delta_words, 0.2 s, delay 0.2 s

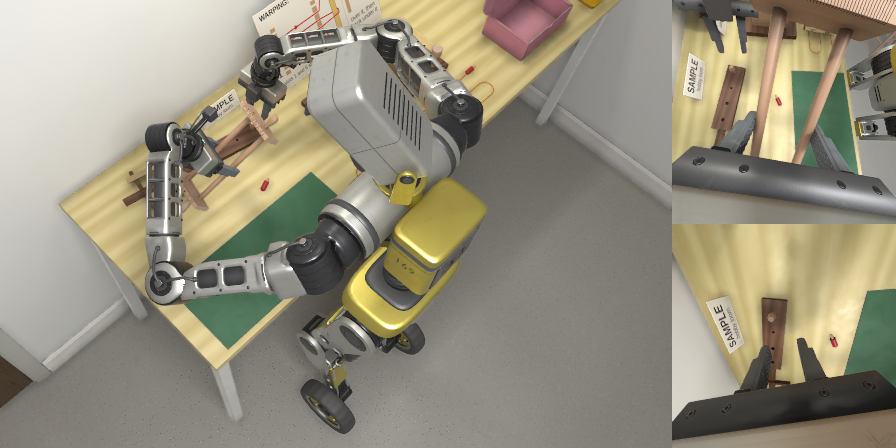R -109 1416 1046, -16 99 -5, 80 10 -59, 36. L -170 1330 843, 48 82 31, 55 0 -84, 72. Base. Camera 1557, 6 89 46, 100 -6 0

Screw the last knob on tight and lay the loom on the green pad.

R left 17 down 53 away 26 tipaway 3 cw 6 tipright 9 L right 0 tipaway 0 close 8 B500500500
